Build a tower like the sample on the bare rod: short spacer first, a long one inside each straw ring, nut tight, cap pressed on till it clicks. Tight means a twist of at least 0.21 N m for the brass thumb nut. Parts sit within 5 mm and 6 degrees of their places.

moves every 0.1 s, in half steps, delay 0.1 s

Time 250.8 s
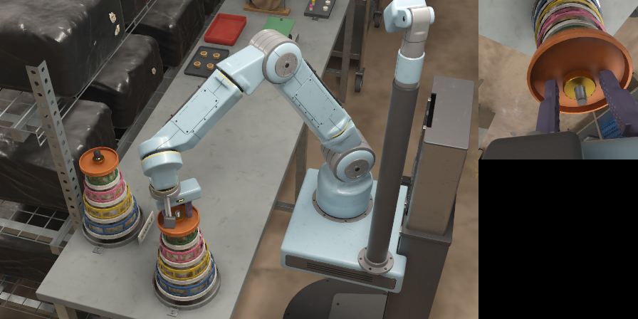C542 R452788508500600500592500538042e513704550

R499500498
hold
hold
hold
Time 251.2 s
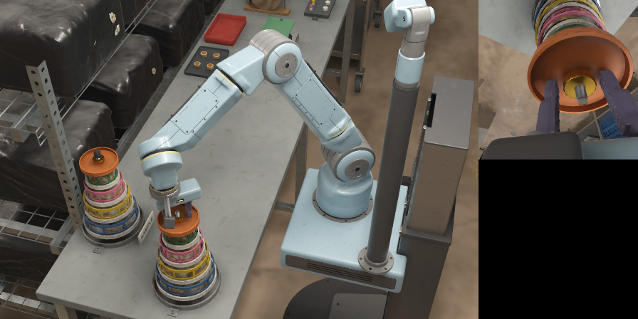C542 R452788508500600500592500538042e513704550

R500482500
R503464501
R513454507
R521456514500498500500
R536460529500490500500
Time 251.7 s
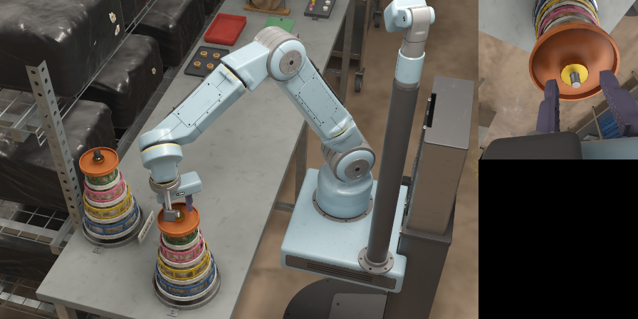C542 R453781509500600500592500538042e516702551

R545468542500480500487
R541488551500476500500
R529514555500476500500
R517542557500472500500
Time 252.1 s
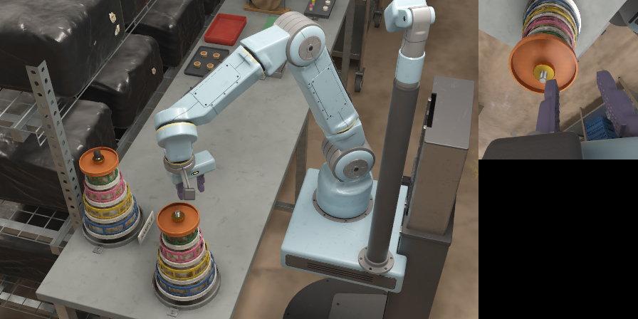C542 R461775517500600500587500550034e527697556

R509564559500468500500
R499580553500468500500
R492588545502466499500
R487592539502466499500
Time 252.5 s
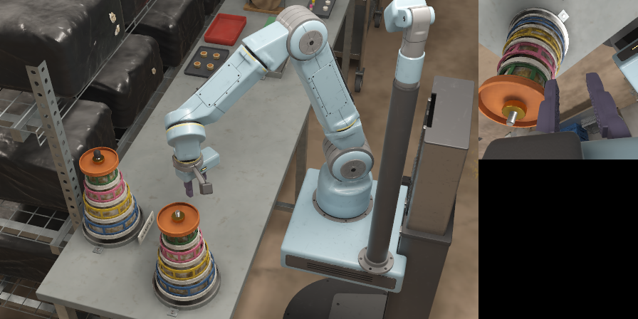C542 R463788529500600499573501568029e527696560

R486596533500466500500
R486596525500466500500
R486596521500466500500
R488596516500468500500e429544511
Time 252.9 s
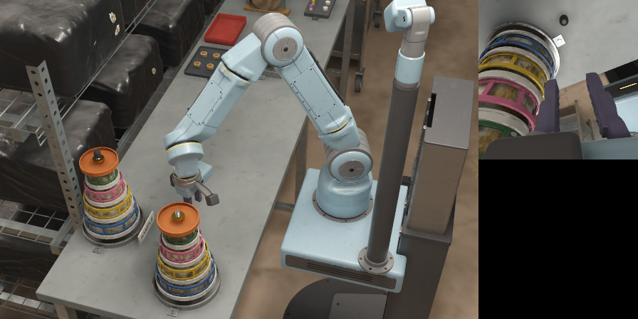C542 R460809537500600500552500585029e513702562

R490590512500470500500
R495572507500478500500
R499550503501488502500
R500526500
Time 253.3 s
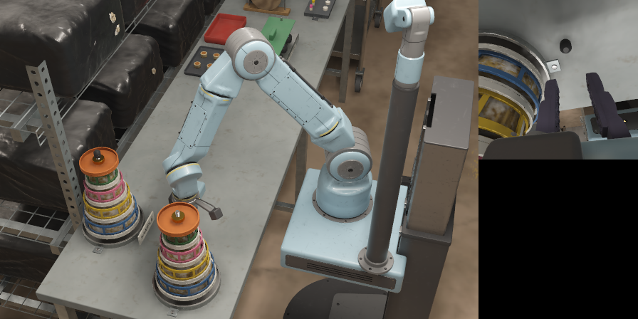C542 R458829540501600500533500595029e499712563

R500508500
R500500500500500500500
hold
R500502500
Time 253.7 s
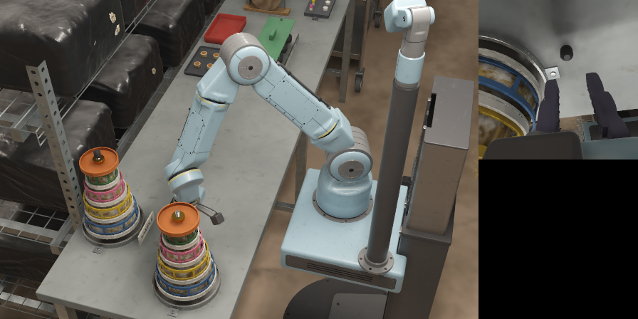C542 R458832539500600500530500595029e497713562

R496520502
R493540504
R495548503
R498544501
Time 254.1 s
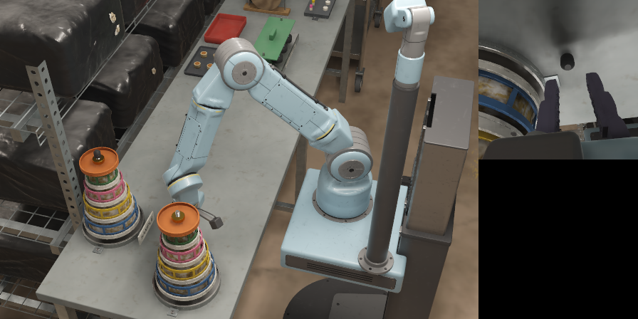C542 R457838540500600500530500595029e494716562

R498534501
R499526503
R501522502
R501520502
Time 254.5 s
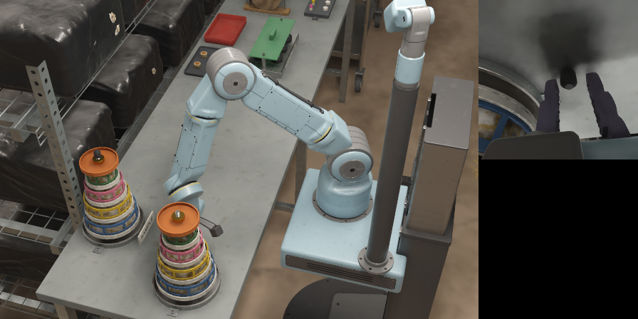C542 R457845540500600500530500595029e489721559

hold
R501502502
hold
hold
R500500500500500500472
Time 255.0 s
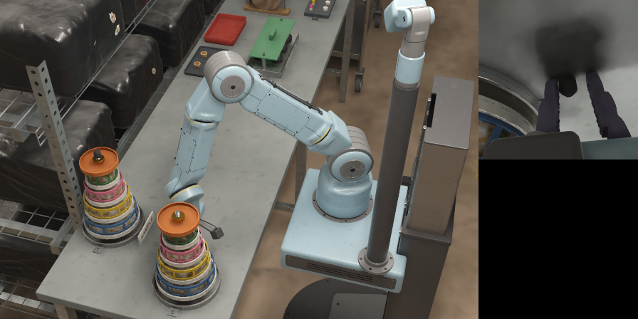C542 R457847541500600500530500595029e488723559

hold
hold
hold
hold
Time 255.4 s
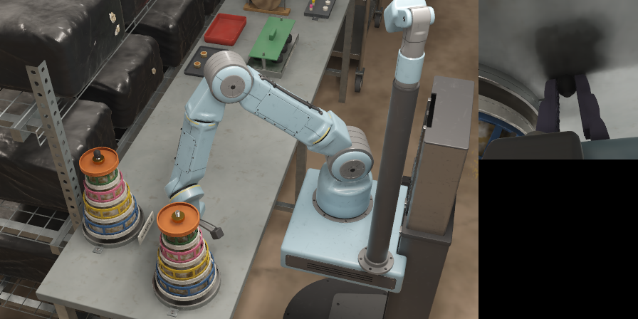C542 R457847541500600500530500595017e488723559

hold
R500496500
R500478500
R500454500
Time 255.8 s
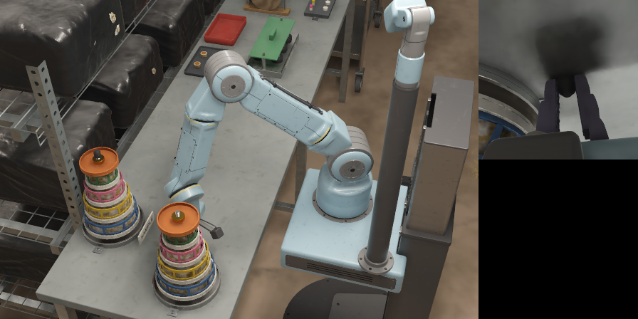C542 R457846541500600500530500595017e488723559

R500428500
R500410500
R499400498
R500400496
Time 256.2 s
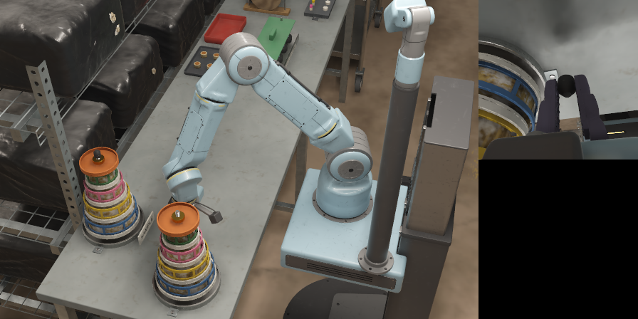C542 R457829541500600500530500595017e497714563

R499398494
R499398494
R498398488
R495400482e548474506
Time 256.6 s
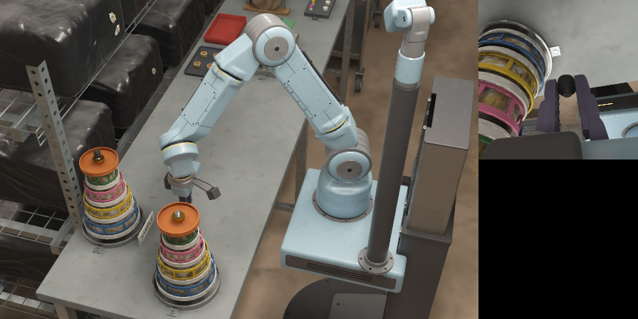C542 R457807539500600500530500595017e511704565

R494404472
R493410461
R490424442
R485442429
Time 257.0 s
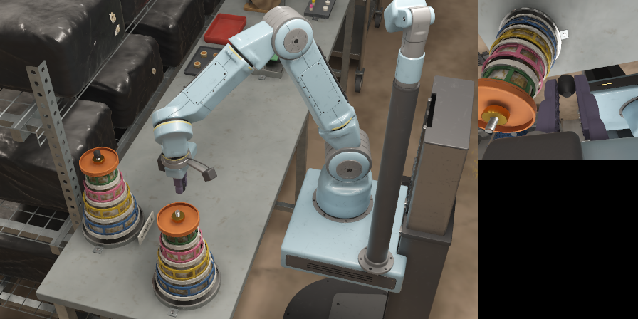C542 R456786532500600500530500595017e521699565

R481462417
R482480415
R487490428
R491496448
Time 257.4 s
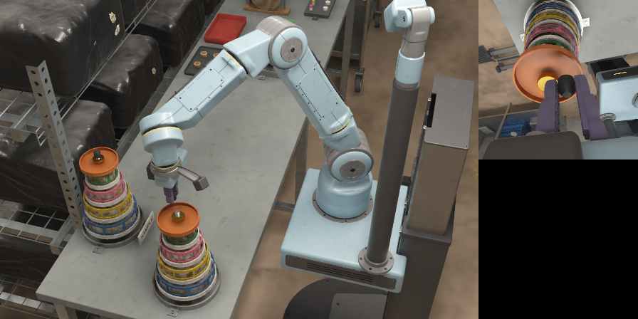C542 R452778514500600500530500595017e517701559

R496500475
hold
hold
hold
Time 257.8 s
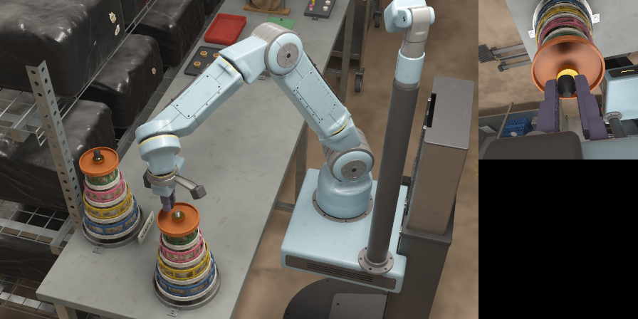C542 R452778509500600500530500595017e514703555

hold
hold
R510502497
R521502493
R521504493
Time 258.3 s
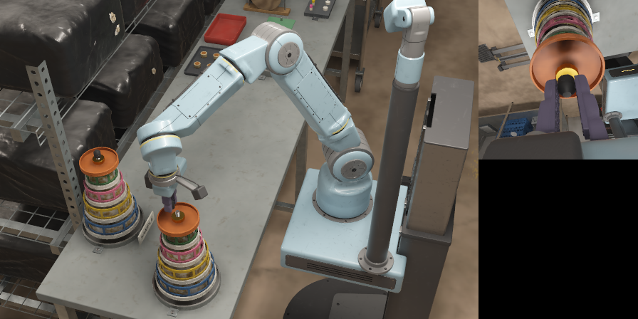C542 R453778509500600500530500595017e514702555

R515506494
R507508496
R504510498
R500510500
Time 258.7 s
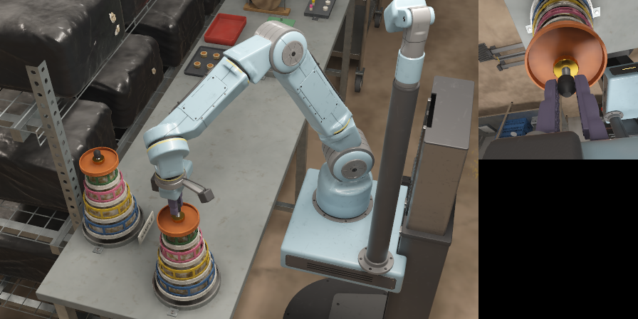C542 R456779508500600500530500595017e516702555

R498510501
R500512500
R500510500
hold
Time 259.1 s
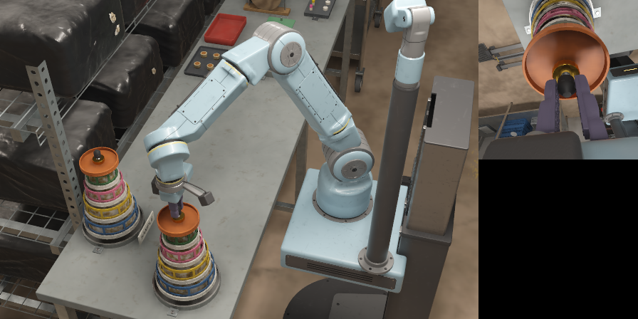C542 R456782508500600500530500595017e515702555

R500502500
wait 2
R500508500
R500512500
R500516500
R500522500499500498500
R500524500
R500522500
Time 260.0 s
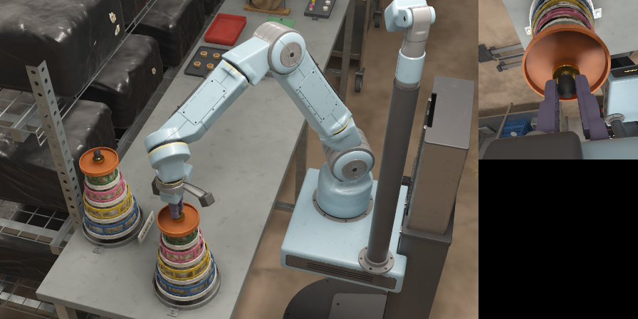C542 R456783508500600500530500595017e515702555

R500520500
hold
hold
hold
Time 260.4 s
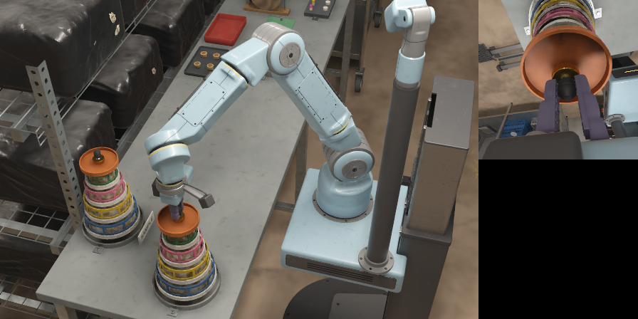C542 R456784508500600500530500595017e515702555

R500512500
R500508500
R500504500
R500500500
R500498500
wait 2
R499498498500500500510
R499494494500500500533
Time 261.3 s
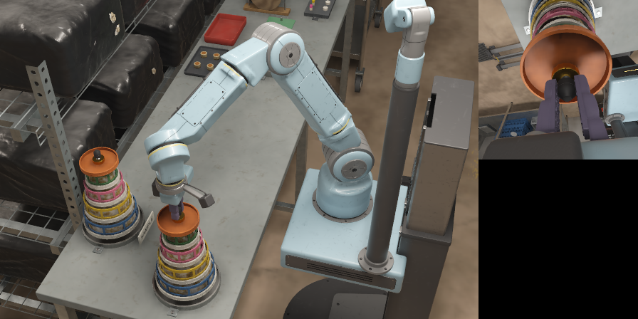C542 R456784508500600499530500595017e515702555

R500480496
R503464501
R513444507
R523432513
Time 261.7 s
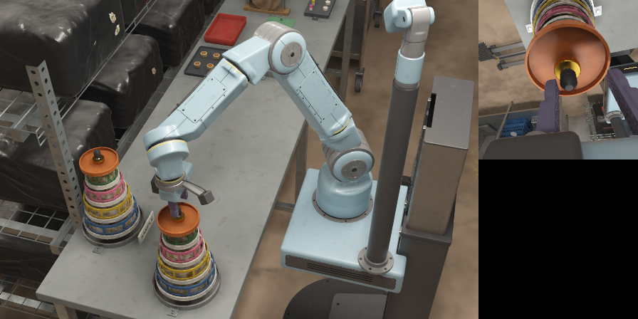C542 R456779508500600499530500595050e516701555

R533434519
R539444522
R538462521
R528478515
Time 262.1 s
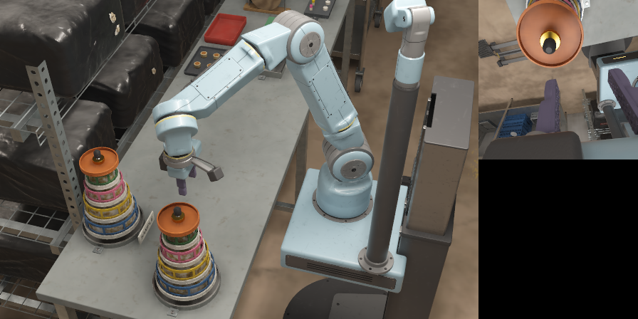C542 R463765511500600499530501595050e527696558

R514490509
R504498503
hold
hold
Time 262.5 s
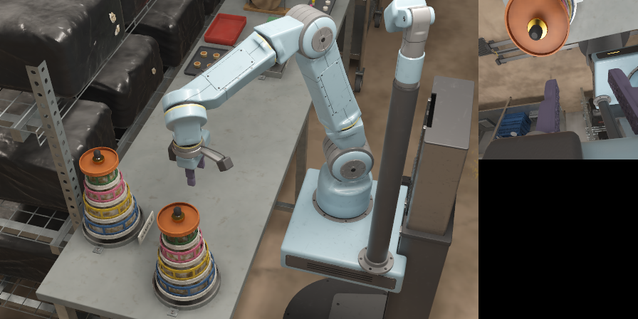C542 R467762514500600499530500595050e532695559

hold
hold
hold
hold
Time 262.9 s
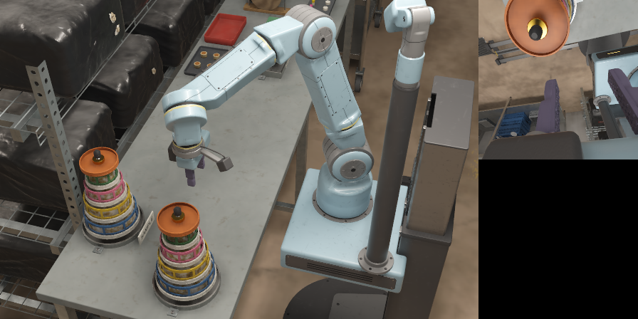C542 R467762514500600499530500595050e532695559

hold
hold
hold
hold
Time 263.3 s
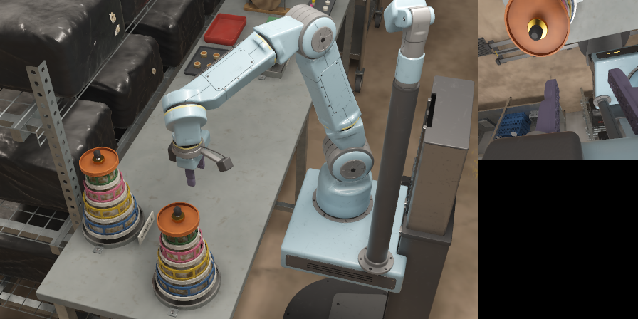C542 R467762514500600499530500595050e532695559

done
